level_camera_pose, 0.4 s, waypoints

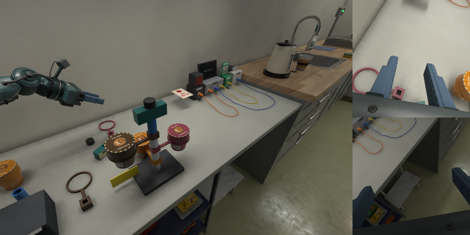R 449 139 256, 14 57 81, 99 0 -17, 110. L -300 293 551, 60 56 57, 70 -1 -72, 38. Base. Head 14 34. Camera 1341, 0 57 82, 100 0 0
R612535314514557581599500483110 L425573388560556557570499428038 B500500500 E500500

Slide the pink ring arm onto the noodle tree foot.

L426606389570556544553499415038
